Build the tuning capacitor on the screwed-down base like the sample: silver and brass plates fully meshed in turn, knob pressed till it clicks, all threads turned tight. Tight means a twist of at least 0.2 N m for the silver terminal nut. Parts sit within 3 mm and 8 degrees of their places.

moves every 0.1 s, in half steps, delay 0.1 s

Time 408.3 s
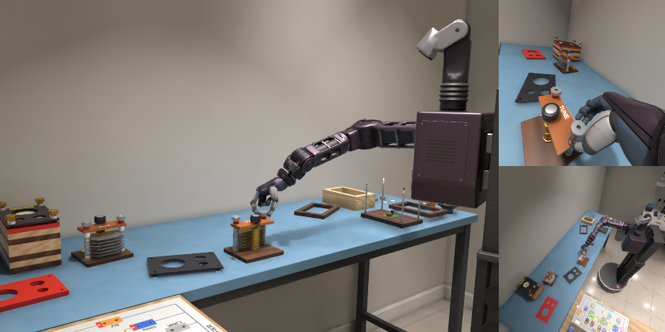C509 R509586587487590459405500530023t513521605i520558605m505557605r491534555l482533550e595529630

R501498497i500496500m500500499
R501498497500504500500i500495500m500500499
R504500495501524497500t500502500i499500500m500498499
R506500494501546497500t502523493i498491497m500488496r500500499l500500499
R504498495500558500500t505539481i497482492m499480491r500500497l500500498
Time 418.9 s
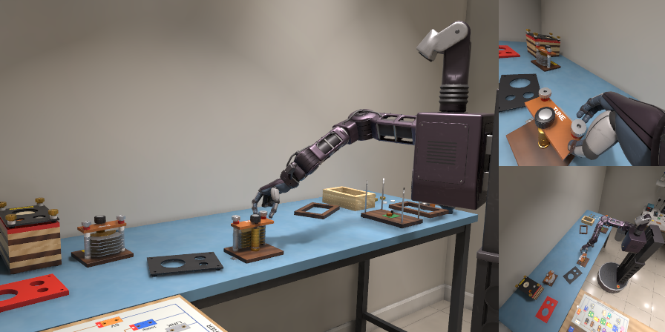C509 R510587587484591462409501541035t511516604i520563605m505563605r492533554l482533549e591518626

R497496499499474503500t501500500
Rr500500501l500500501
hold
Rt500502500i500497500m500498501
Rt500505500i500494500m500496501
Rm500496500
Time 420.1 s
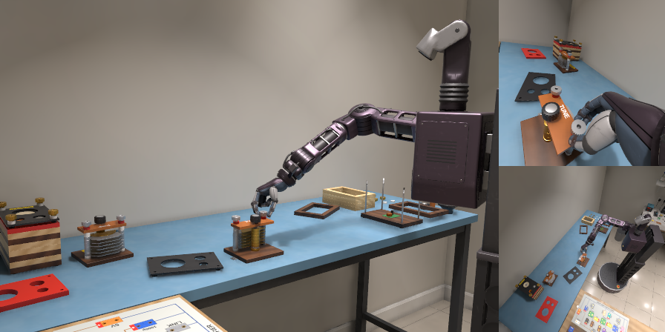C509 R509586587487591460405500530020t513522605i520555606m505554606r492533556l482533550e591516625

R503498496500510500500t504533485i497480492m499485492r500500498l500500498
R503498496500526500500t505539479i497477490m499482489r500500497l501500498
R503498498500538500500t505537480l501500498
R503496501500542500500t507537480i497476489m500482490r500500498l501500498e497520499
R503496501500542500500t509540475i501471486m500479488r500500498
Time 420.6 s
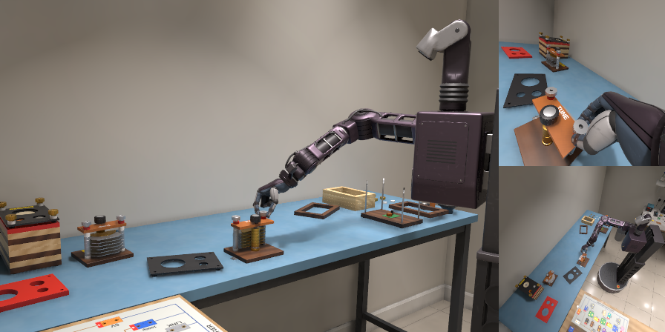C509 R509587586479591463414501551015t510525604i515554605m504552605r492533553l483533547e591521626

R503496501501542502500t511544470i500469485m500477486r500500498l500500498
R501494497501540502500t511546466i494470484m498476484r500500498l500500498e484502484
R503492498503540501500i494472485m498477485r500500498
R503492498502540499500t515542471i494475487m499479487r500500498l500500498
R504492500500540500500t517544468i494473485m499477485r500501498l500501498
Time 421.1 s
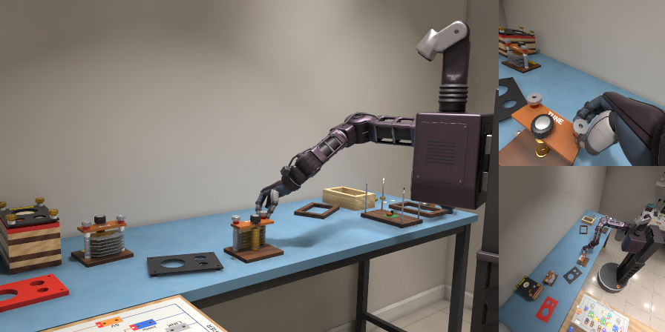C509 R509587586467591474438500579010t504528602i521550605m505551604r492533550l482533545e586524621

R504492500500540500500t519544468
R504492500500540500500t520543468m499476485
R504492500500528500500t521543468r499501499l500501499
hold
Rt522543467i493473484m499476484
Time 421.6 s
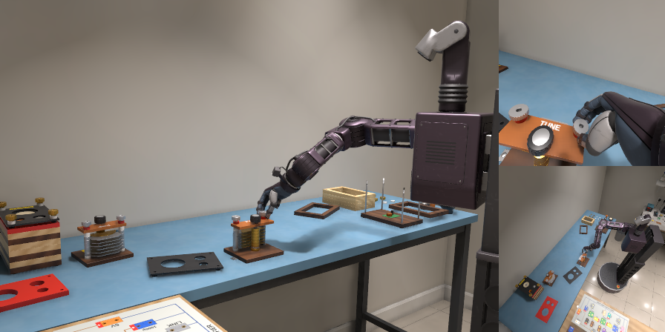C509 R509587586461591484461500592009t502529602i521549605m505551604r492535548l482534543e582526616

hold
Rt522542469i493475485m499478486r500501500l500501500
Rt512521492i496488495m500489495
R503494501t500499500i500501500m501500500r500499500l500499500
Rt499498500i499503500m500503500r500499500l500499500
R504494500t500496500i500505500m500504500
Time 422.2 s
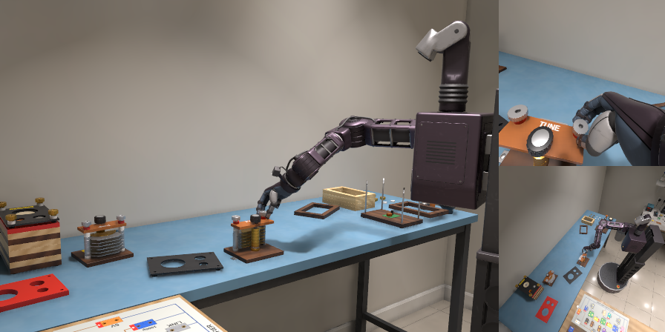C509 R509587587461591484461500592014t502526602i522552605m505553605r491534548l482534543e582526616

Rt504488501i501513500m500513500r500500502l501499502
Rt509486501i499515499m500515499r500500505l501499504
R501500497t509489502i498510500m500511500r500500504
Rt506496501i498503500m500502500
Rt503501501r500500502l500500501
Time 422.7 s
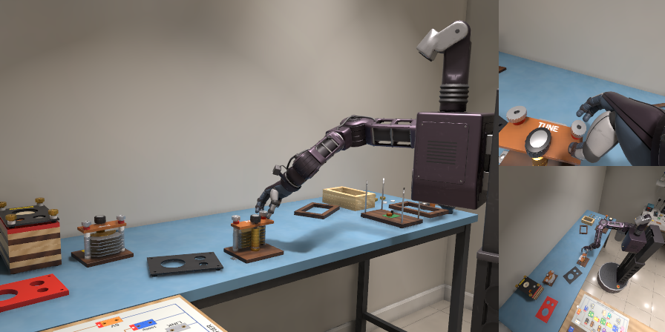C509 R510586587461591484461500592042t511512604i521566605m505568605r492534552l482533547e582525617

Rl500500501
Ri499499500l500500501
Rt501500500m500499500r500500502l500500501
R502498499500492500500t501501500r500500502l500500503e504492507
R500500500500462500500t502511498i500494499m500495499r500500501l501500501e523488528
R499500503500434500500t501502500i500499500m500499500r500500501l501500502
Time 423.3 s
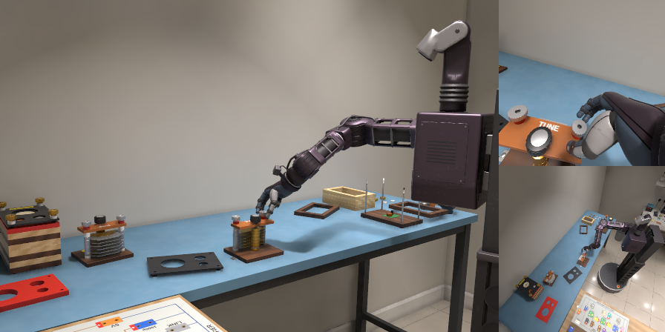C509 R510586587462591481456500590038t512514604i520565605m505565605r492534555l482533549e584524619

R499500503500422500500t501514498i500493499m500493499r500500499l500500499e542484545
R499498503500420500500t499496501i500501501m500500501r500500501l500500501
R497498499500418500500
R496498500500428500500t499492501m500503501e505460502
R497494502499458503500t500496500i500501500
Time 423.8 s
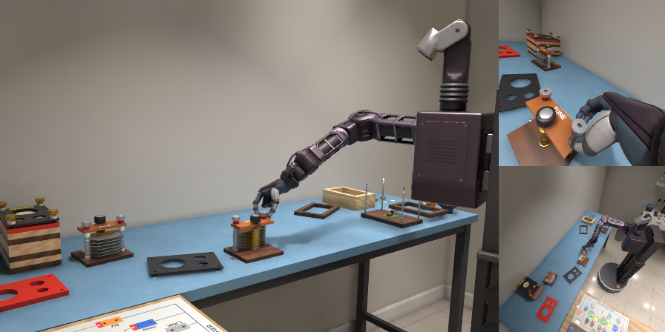C509 R510587587483591462409501541031t512518604i520562606m505562605r492534556l482533550e591518626

R497494499t500499500
R501498497500498500500
hold
hold
Rt500505500i500494500m500495500
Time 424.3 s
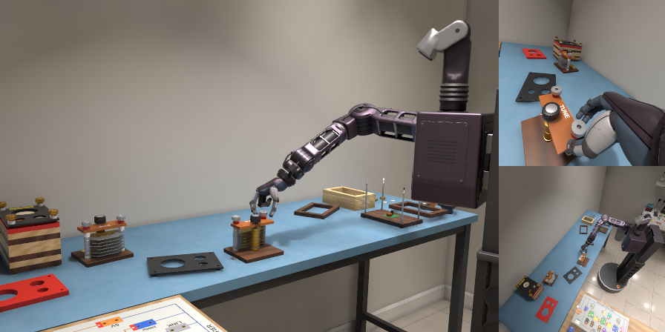C509 R509586587487591459405500530034t512516604i520562606m505563605r492534556l482533550e591516625

R501502497
R501500497t500505500i500494500m500495500
Rt500504500i500494500m500495500
Rt500504500i500494500m500495500
Rt500504500i500494500m500495500
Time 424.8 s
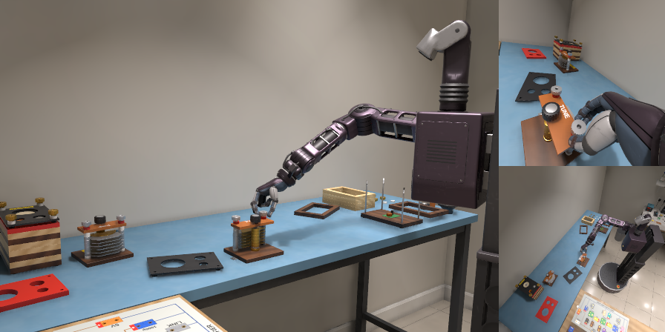C509 R509586587487591460405500530020t512522605i520554606m505555606r492534556l482533550e591516625

Rt500499500i500499499m500494500
R501498497500502500500t502520494i498488496m500490496r500500499l500500499
R503500496500516500500t505539480i496478490m499482490r500500497l500500498
R504498495500530500500t507545472i496474487m499479486l501500498
R503496498500538500500t506537479i495479490m500484490l501500498
R500496500501542502500t508534482r500500498l501500498
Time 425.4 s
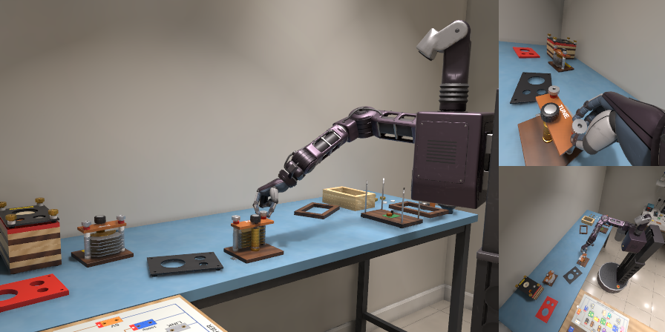C509 R510587586482591461410501543012t510527603i523551605m503552605r492534553l482533548e591521626

R500496500501542502500t510537478i494477489m501480488r500500498e491510491
R500496500501538502500t512540473i492476487m500477485r500500498l500500498
R499496503501526502500t513543468i491474485m500475483r500500498l500500498
Rt514543468m500474483r500500498
Ri494474485r500500498l500500498
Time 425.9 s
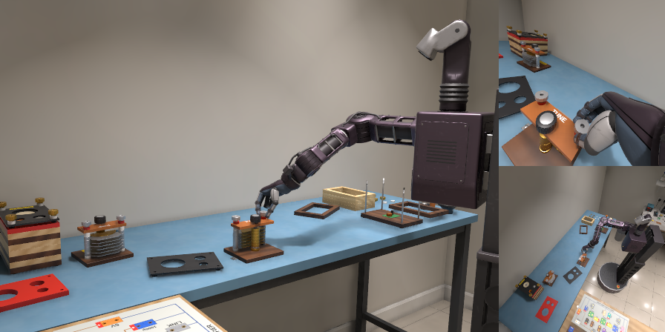C509 R509587586472591468426500567011t507528602i521549605m504553605r492534550l482533546e589523624

Rt516543468r500500498
R504492507502504499500
R504492507500516500500
R504492507500532500500
R506492506500540500500t516543467r500501499l500501499
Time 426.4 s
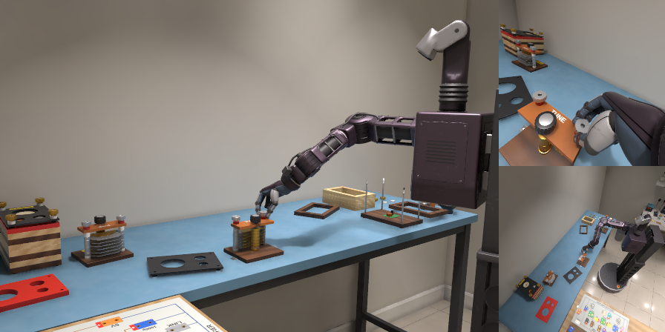C509 R509587586469591471431500572010t507528603i522548604m505553604r492534548l482533544e587524623

R506492506500542500500e480498477
R506492506500542500500e476500474
R507492505500540500500e478500473
R508492507500528500500t521542467m498473483r499501499l500501500
hold
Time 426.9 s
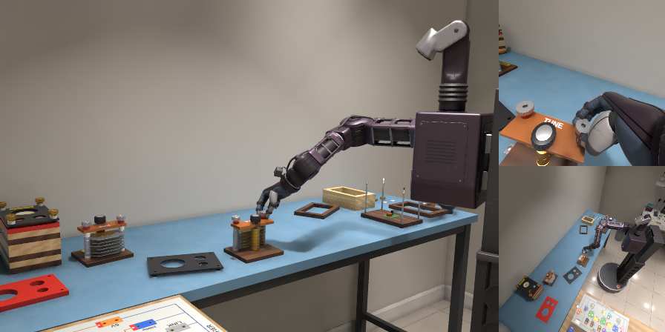C509 R509587586461591483459500591009t504529602i521547604m506553605r492535548l482534543e582525616

Ri494475485
hold
Rt505534478i496481490m499481489r500501500
Rt492492506i500496499m500499499r500501500
R516492491t489471515i502505502m501509503r500499500
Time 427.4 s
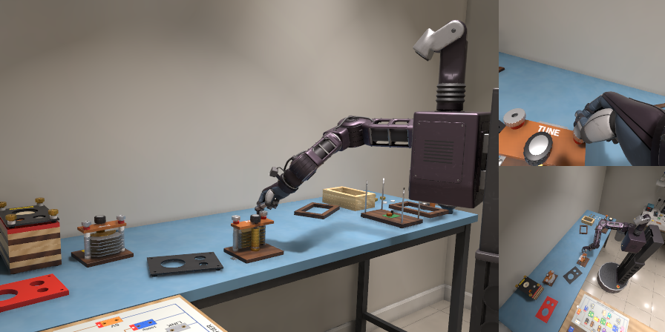C509 R508587588460590484462500592000t527554589i518544603m505544602r491536547l482535543e582525616

R514492492t489471513i503506501m501510502r500499500
Rt489473509i502506500m500509500
Rt485462508i502514500m500514500r500499503l501498502
R510500490499492498500t483458507i500512501m500509501l500499502
R512498489499464498500t480455506r500499506l500499505
